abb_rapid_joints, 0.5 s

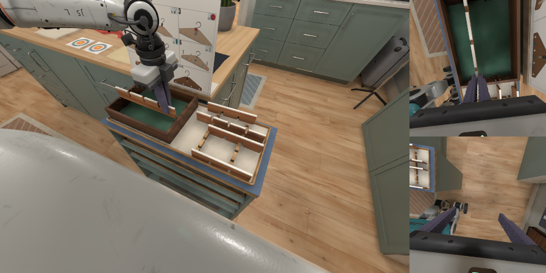R joints 5 124 22 107 131 -102 27, 320 -377 320, 0 0 -100, 0 -100 0, 128. L joints 123 61 -125 110 -77 80 -48, 426 315 97, 0 0 -100, 100 -1 0, 5. Torso joints 360. Base. Head 26 54. Camera 136 32 460, 53 26 -81, 43 -90 0
T_ROB_R: MoveAbsJ [4.7,123.6,22.0,107.0,131.0,-102.1,26.9], vmax, fine, tool0;
T_ROB_R: g_MoveTo 128.0;
T_ROB_L: MoveAbsJ [122.7,60.7,-124.9,109.7,-77.2,79.5,-47.8], vmax, fine, tool0;
T_ROB_L: g_MoveTo 5.3;
Set_torso [360.4];
Set_base [0.0,0.0,0.0];
Set_head [25.8,53.9];

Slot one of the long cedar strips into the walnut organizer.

T_ROB_R: MoveAbsJ [4.7,123.5,22.0,107.1,130.9,-102.0,26.9], vmax, fine, tool0;
T_ROB_L: MoveAbsJ [117.4,61.0,-125.0,110.1,-81.1,75.7,-46.5], vmax, fine, tool0;
T_ROB_L: g_MoveTo 0.0;
Set_base [0.1,0.0,0.0];
Set_head [25.6,53.8];
